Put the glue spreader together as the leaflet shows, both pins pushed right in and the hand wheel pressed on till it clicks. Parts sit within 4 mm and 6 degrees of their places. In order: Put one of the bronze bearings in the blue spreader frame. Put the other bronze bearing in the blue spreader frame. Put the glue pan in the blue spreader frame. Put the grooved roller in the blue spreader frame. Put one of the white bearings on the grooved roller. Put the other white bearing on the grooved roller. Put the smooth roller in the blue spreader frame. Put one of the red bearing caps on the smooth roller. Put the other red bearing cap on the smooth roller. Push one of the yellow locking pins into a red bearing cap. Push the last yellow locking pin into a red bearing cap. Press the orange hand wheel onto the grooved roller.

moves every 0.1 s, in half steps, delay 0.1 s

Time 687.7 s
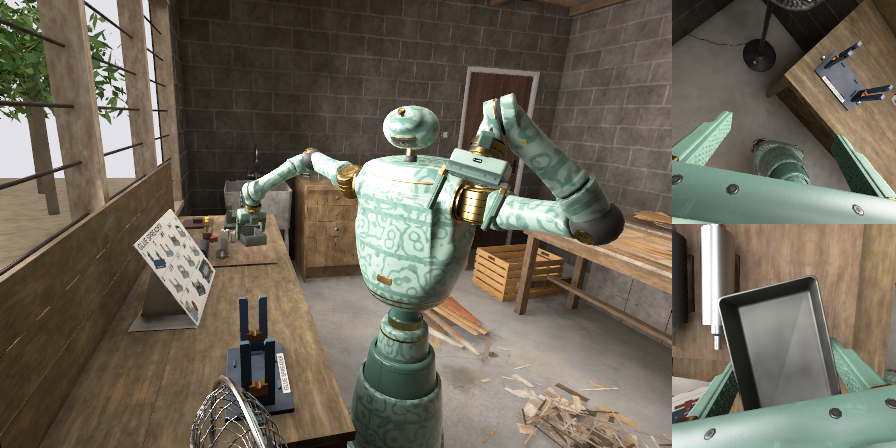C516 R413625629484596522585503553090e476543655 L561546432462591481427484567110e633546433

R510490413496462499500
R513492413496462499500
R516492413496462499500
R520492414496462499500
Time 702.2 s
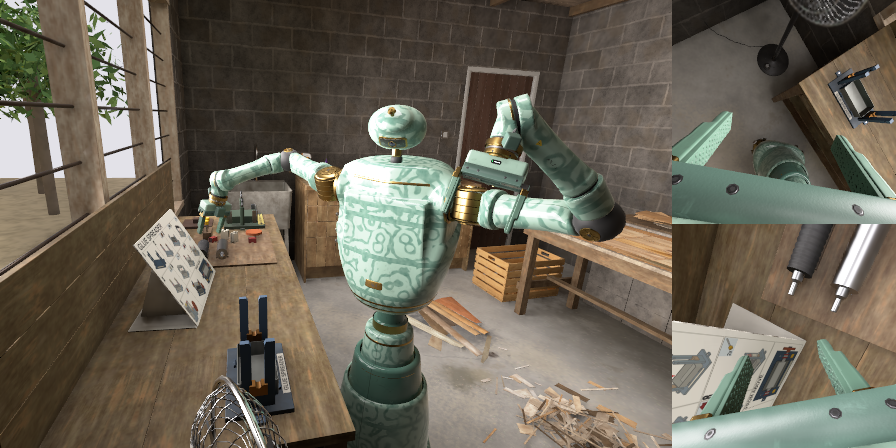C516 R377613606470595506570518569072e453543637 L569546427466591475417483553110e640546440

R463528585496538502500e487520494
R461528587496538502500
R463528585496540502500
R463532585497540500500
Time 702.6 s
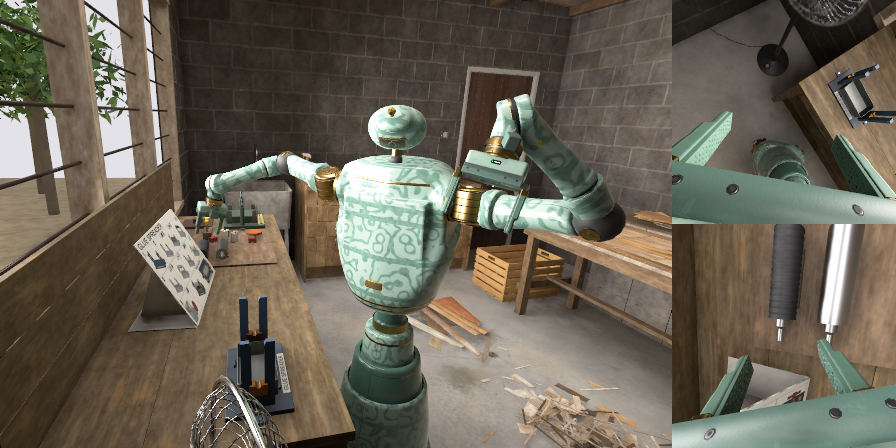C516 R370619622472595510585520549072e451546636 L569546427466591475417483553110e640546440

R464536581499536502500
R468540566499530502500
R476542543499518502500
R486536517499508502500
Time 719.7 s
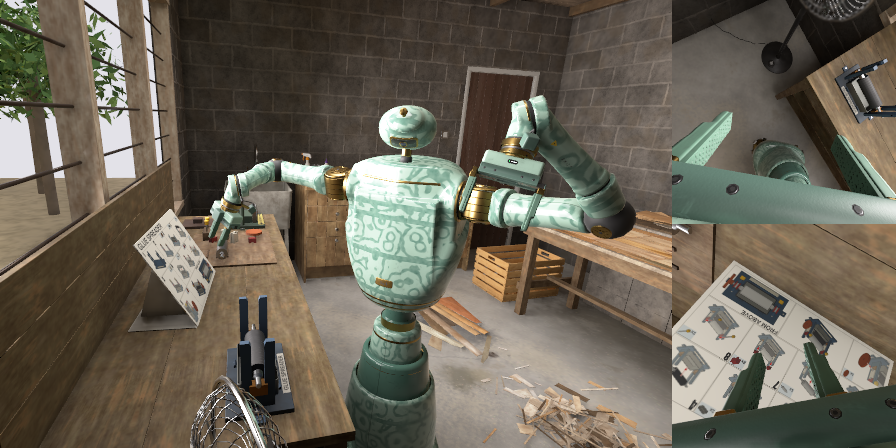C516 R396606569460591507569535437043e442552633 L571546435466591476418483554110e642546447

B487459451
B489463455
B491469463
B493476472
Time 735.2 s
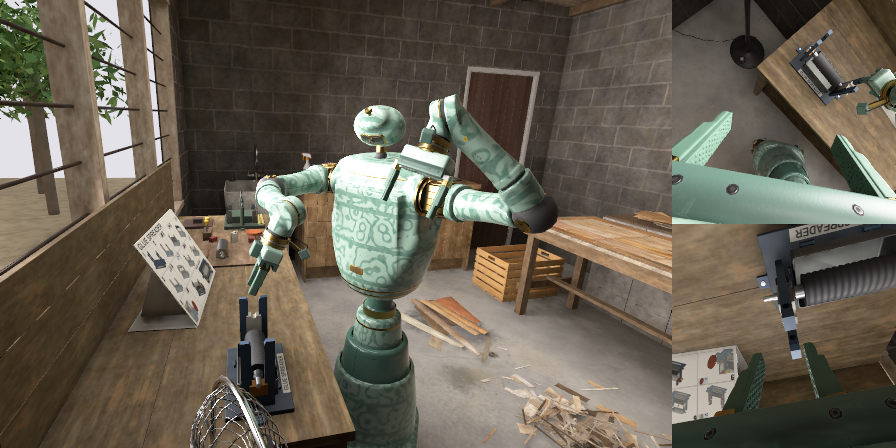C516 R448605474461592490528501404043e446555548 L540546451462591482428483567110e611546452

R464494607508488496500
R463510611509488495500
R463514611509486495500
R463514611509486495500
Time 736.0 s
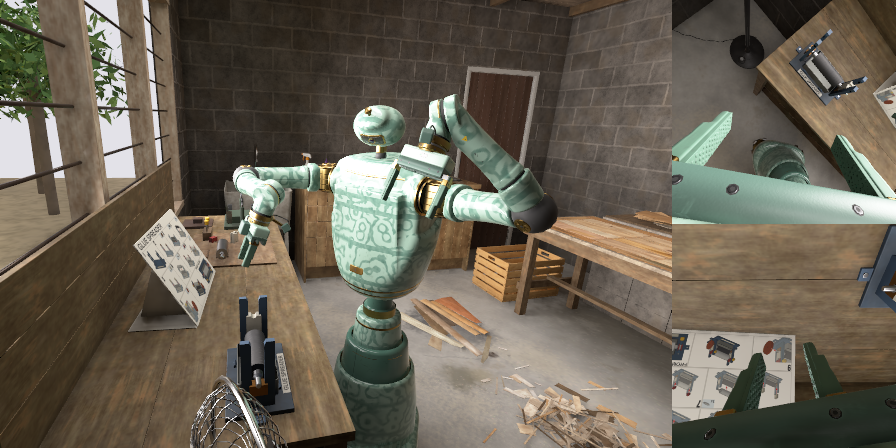C516 R433607516467594492545508411043e422554582 L539546451462591482428483567110e611546452

R464514612511488493500
R464514612511488493500e490518615
R464514612511488493500
R464516612512488492500
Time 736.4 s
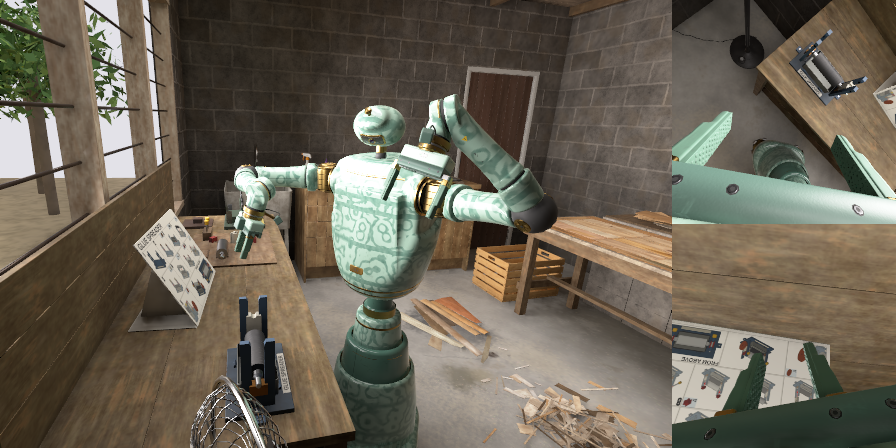C516 R425610541472596495555512417043e417558612 L539546451462591482428483567110e611546452

R464514612512486492500
R464514612512486492500
R466514611513488490500
R466514611513488490500
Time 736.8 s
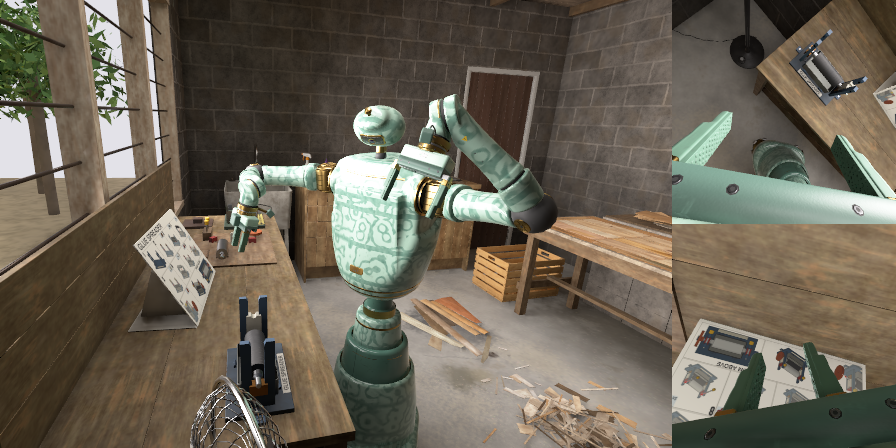C516 R417613564478597500563514424043e422559635 L539546452462591482428483567110e611546452

R466514613514488488500
R467512612514488488500
R466510611514488488500
R466510611514488488500
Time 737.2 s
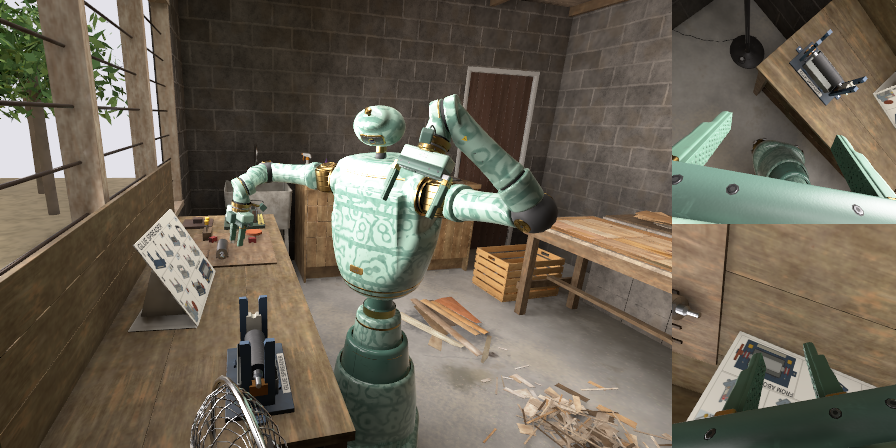C516 R409615587485599507571516431043e431557653 L539546451462591482428483567110e611546452

R467512612516488487500
R467512612517486485500
R467512612517486485500
R467510612515488484500
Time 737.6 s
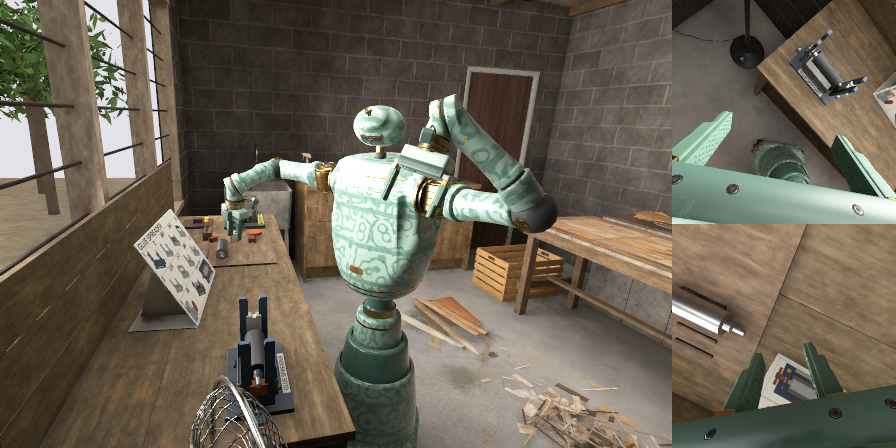C516 R402618610494598517579515440043e439554663 L539546451462591482428483567110e611546452

R467510612517488482500
R464510612518488484500
R466510611518488484500
R467508612518488484500
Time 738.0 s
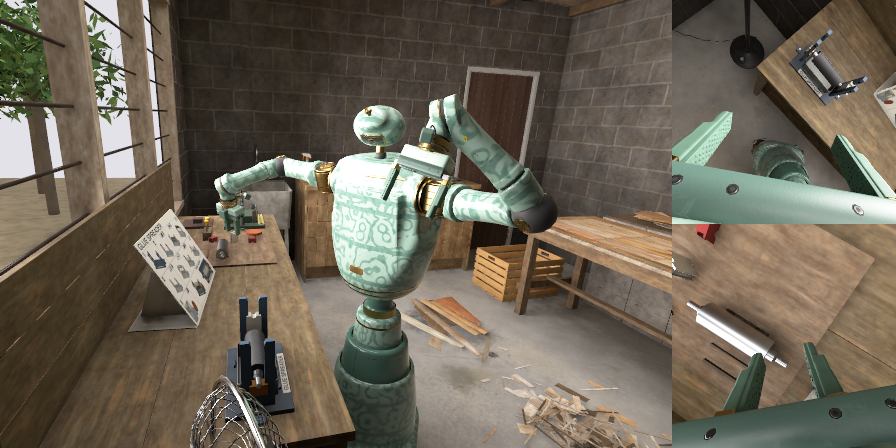C516 R395620633504596528585512449043e443553667 L539546451462591482428483567110e611546452

R467508612521486483500e499506502
R464508612521486483500e494510495
R464508609518486484500
R464508612518488484500
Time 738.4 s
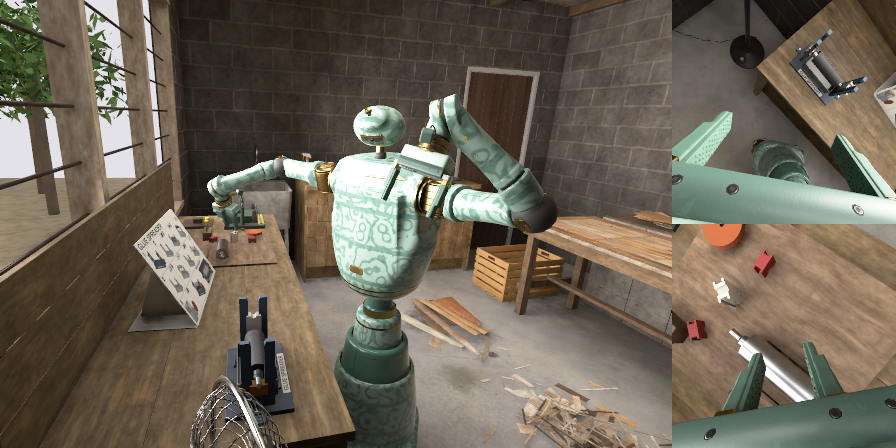C516 R387622656512591541591506458043e442554666 L539546451462591482428483567110e611546452

R466508611520488485500
R468512605520488485500
R472520596516488487500
R483530566512492492500
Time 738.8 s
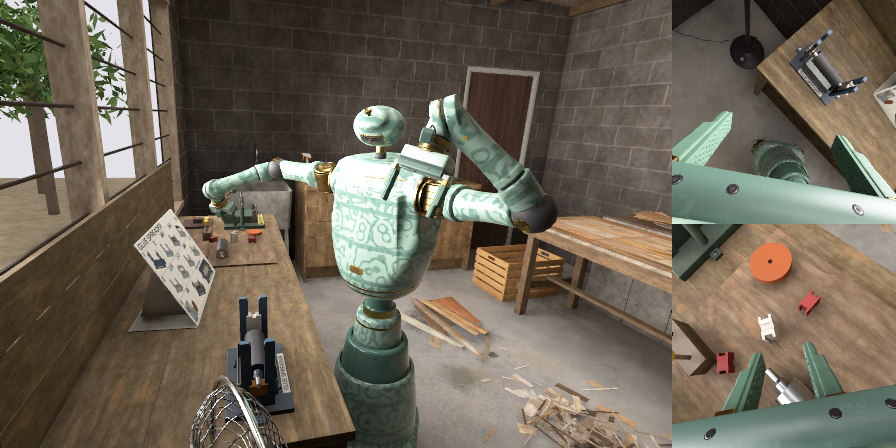C516 R381625678518583552594500466043e438556661 L539546451462591481428483567110e611546452

R491534537
R497522513503496500500
hold
hold
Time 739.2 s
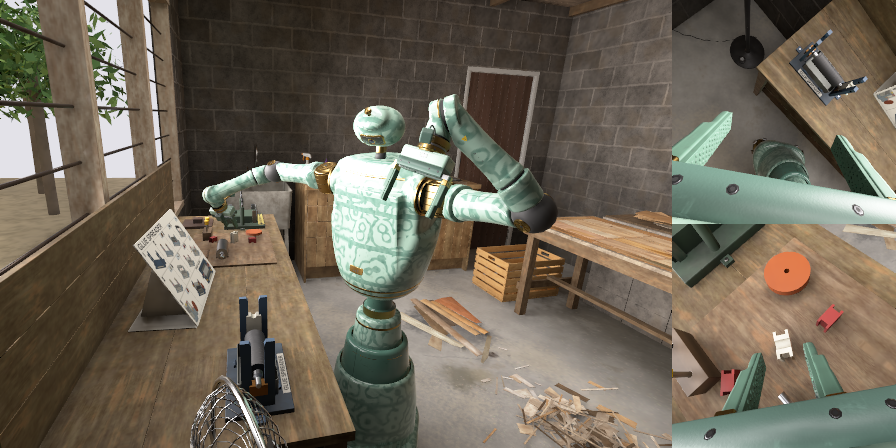C516 R380630683519582555595499468043e436558659 L539546451462591481428483567110e611546452

hold
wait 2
R501500498
hold
R501500498
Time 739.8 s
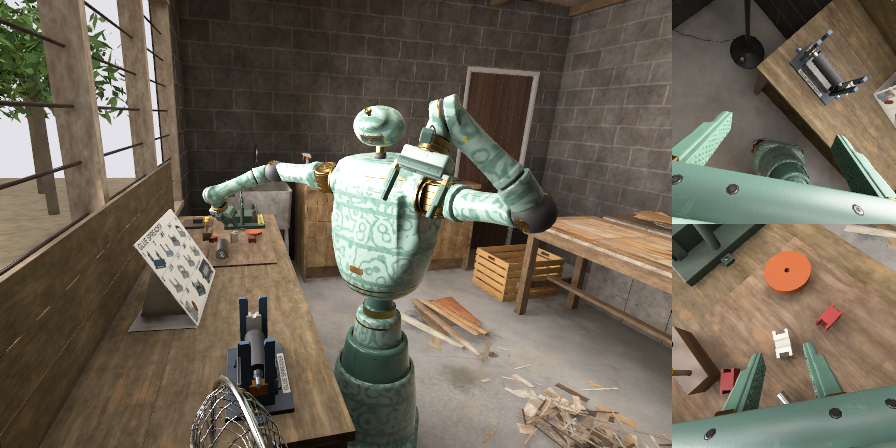C516 R380630683518582555595500468043e436558659 L539546451462591481428483567110e611546452

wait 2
R500502503
R501512511499500502500
R501526521
R503538525
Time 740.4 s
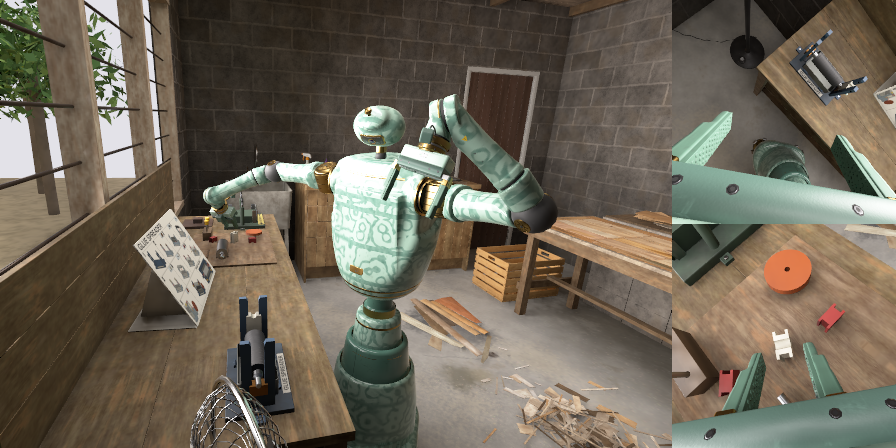C516 R380631684518582555595500468043e436558659 L539546451462591481428483567110e611546452

R504544521
R504538514
R504530508
R502524507
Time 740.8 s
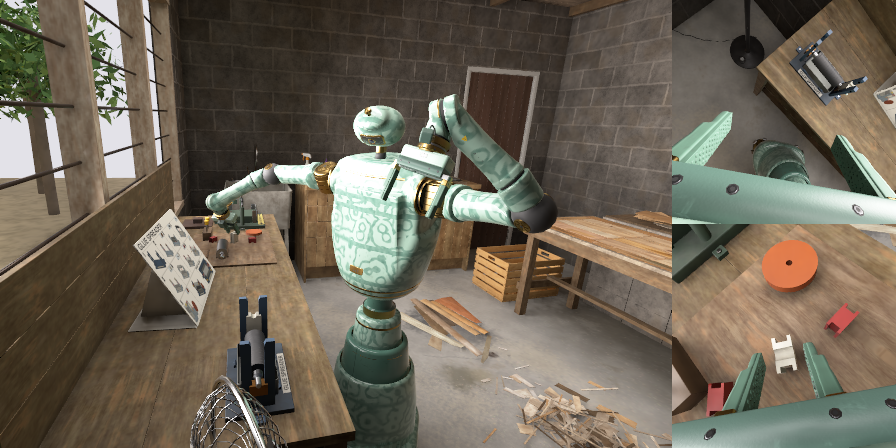C516 R380640688518582555595500468043e434561657 L539546451462591482428483567110e611546452

R502522507
R502514504
hold
hold
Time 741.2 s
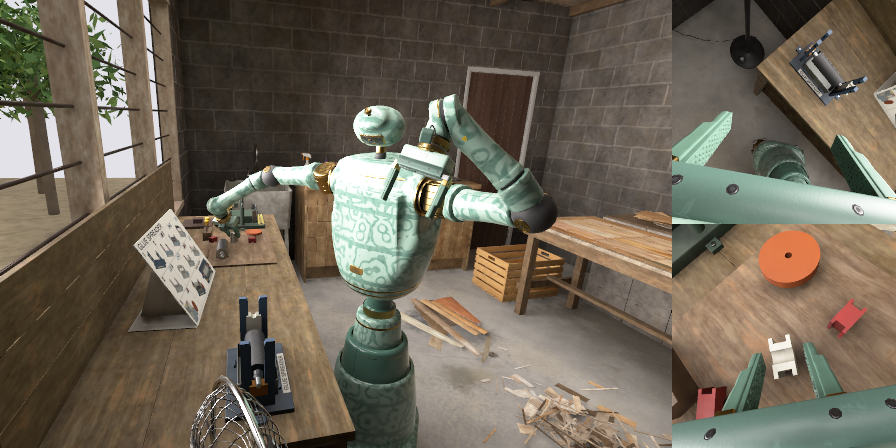C516 R381644689518582554595500468043e433563655 L539546451462591481428483567110e611546452

R502498501500500500460
R500498500500500500460
R500498500500500500466
hold
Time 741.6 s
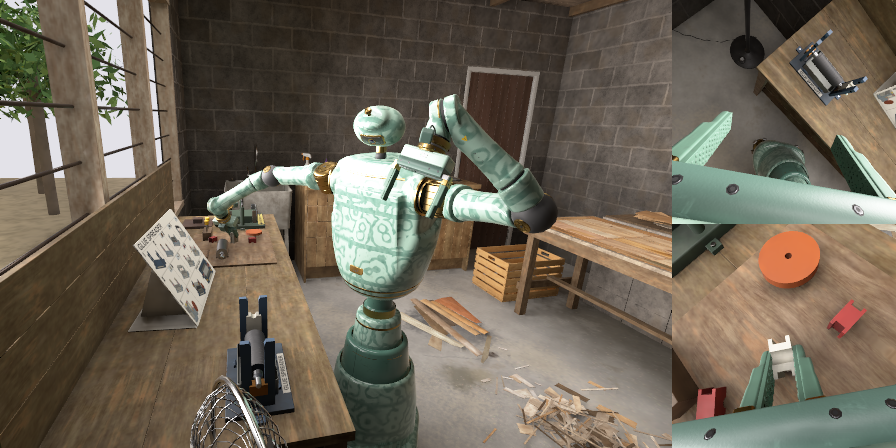C516 R381644689518582554595500468021e433563656 L539546451462591481428483567110e611546452

hold
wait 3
R502476501
R501448498
R504424485497498500500
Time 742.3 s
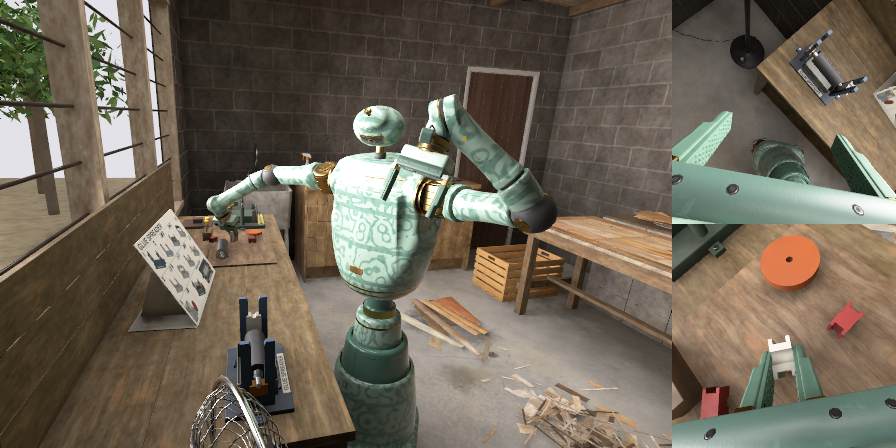C516 R381639689518582554595500468021e435560658 L539546451462591481428483567110e611546452

R506414467496492499500
R510430436492484497500
R515458407490478497500
R519478390488474496500e516496515 Le501500498
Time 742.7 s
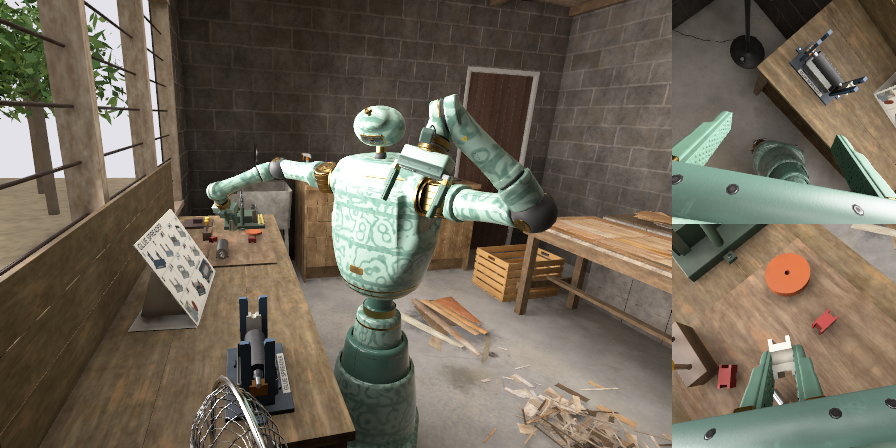C516 R383625677513584552598498479021e441554665 L539546452462591481427484567110e611546452

R518484387487474494500
R518486384487474494500
R518486384487472497500
R520486385487472497500
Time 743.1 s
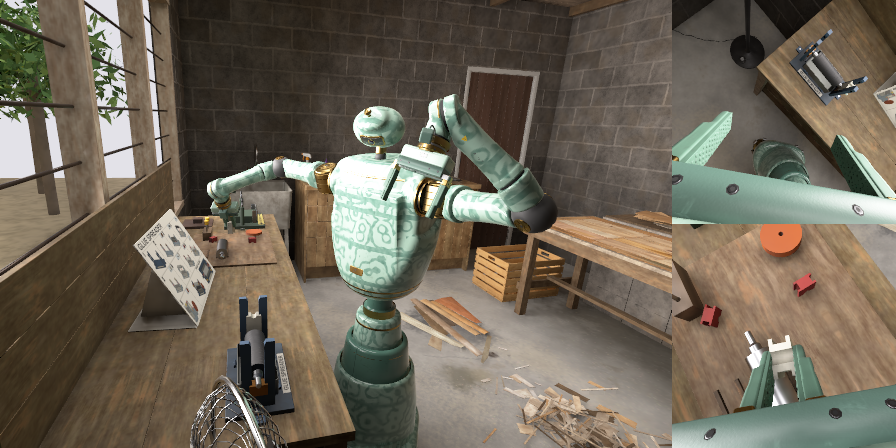C516 R387621654505588547600495499021e442554666 L539546452462591481427484567110e611546452

R519488393490474497500
R513490413492480497500
R510494436494486498500
R506498467496492499500
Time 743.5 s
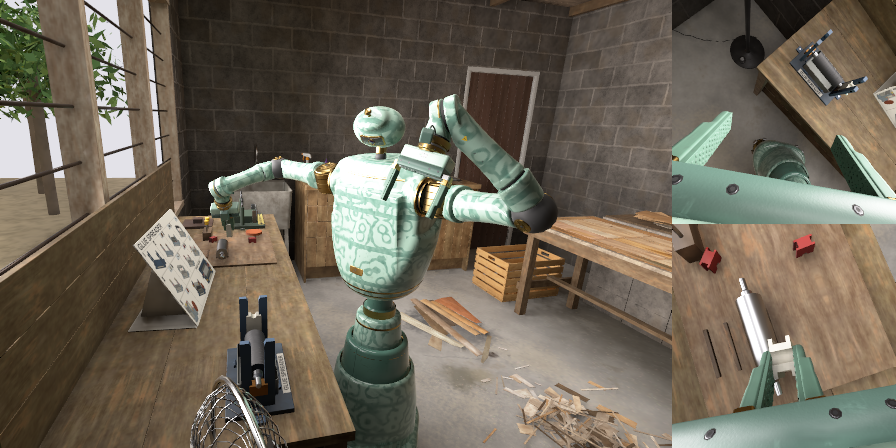C516 R390619636500591542599494514021e439555663 L539546451462591481428483567110e611546452

hold
hold
hold
B500501501
B501508506
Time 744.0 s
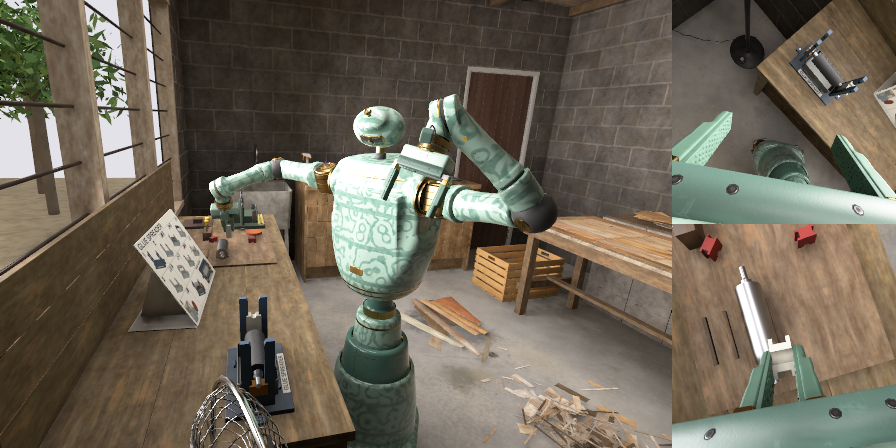C516 R390619634499591541599494515021e439555663 L539546452462591481428483567110e611546452

B504521515
B506535525
B507546533
B508553538
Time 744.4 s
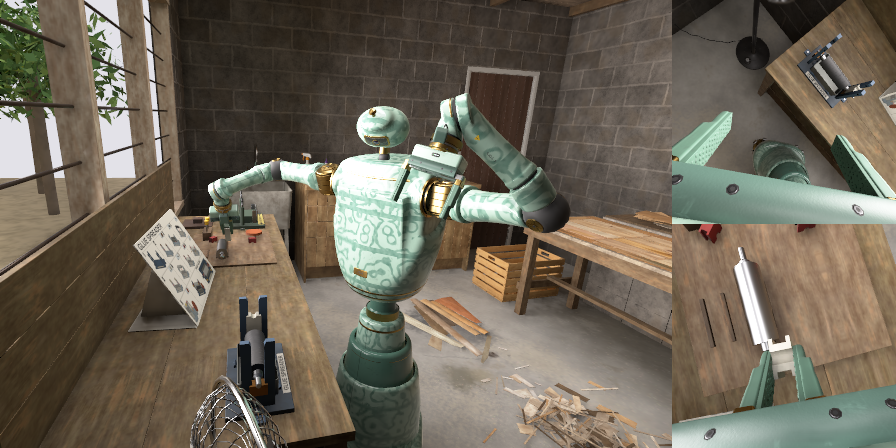C516 R393619618497591541598494520021e441555645 L551546443464591479424484563110e627546446

B508554539
B508549536
B506539528
B505527519
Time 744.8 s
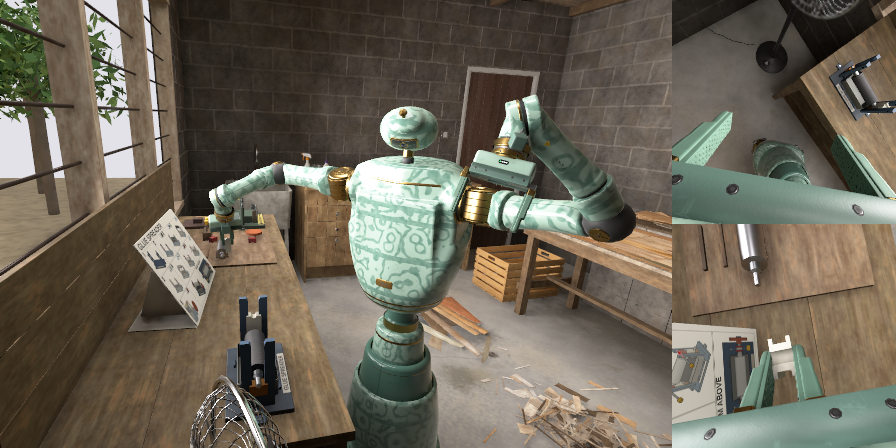C516 R403619583492591541595494531021e447555618 L580546427465591476418483555110e652546438

hold
hold
hold
R498500503
